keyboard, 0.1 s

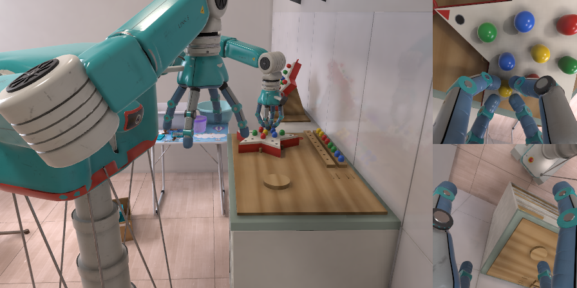R -24 189 579, 0 100 0, 33 0 94, 126, tips 0 -73 123, 72 0 123, 0 72 123, -72 0 123. L 177 370 1151, -1 100 0, -42 0 -91, 19, tips 0 15 123, 16 0 123, 0 -17 123, -16 0 123. Base. Camera 436, -1 36 93, 100 2 0

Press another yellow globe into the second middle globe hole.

L> d9 r7 s9 e1 z4
